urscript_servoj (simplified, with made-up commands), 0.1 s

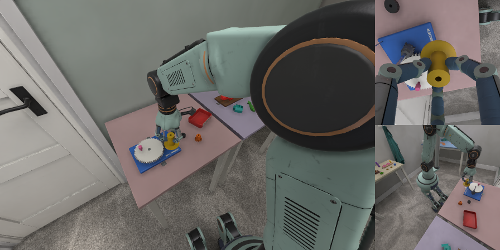R joints -14 7 103 -3 58 -130, 422 99 155, 1 0 -100, -82 57 -1, 24, tips 0 -18 146, 18 10 146, -18 11 146. Torso joints 145. Base. Head -23 47. Camera 57 179 616, 63 -26 -73, -39 -92 0
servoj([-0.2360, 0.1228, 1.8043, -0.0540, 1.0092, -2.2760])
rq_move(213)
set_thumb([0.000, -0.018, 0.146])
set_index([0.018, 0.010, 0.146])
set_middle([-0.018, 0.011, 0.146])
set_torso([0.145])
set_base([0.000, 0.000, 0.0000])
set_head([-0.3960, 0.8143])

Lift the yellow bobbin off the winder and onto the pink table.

servoj([-0.2367, 0.0863, 1.9775, -0.0592, 0.8763, -2.2652])
rq_move(238)
set_thumb([0.000, 0.000, 0.137])
set_index([-0.002, -0.001, 0.134])
set_middle([0.003, -0.002, 0.133])
